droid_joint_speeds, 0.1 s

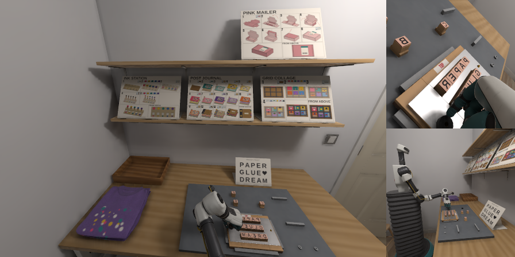R joints 18 -2 81 -40 -102 90, 441 -322 62, -1 0 -100, -13 -99 0, 14, tips 15 28 124, 15 69 126, 7 45 63, -10 43 57, -22 42 51. Torso joints 456. Base. Camera 82 -28 757, 90 -24 -37, -26 -96 0

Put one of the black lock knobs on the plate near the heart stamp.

[-0.59, 0.18, 0.84, 0.59, 1.04, -1.94, 0.81, 0.000, 0.000, 0.000, 0.000, 0.000, 0.000, 0.000, 0.010, 0.011, 0.000, -0.010, 0.042, -0.001, -0.010, 0.011, 0.000, 0.000, 0.000, 0.00]
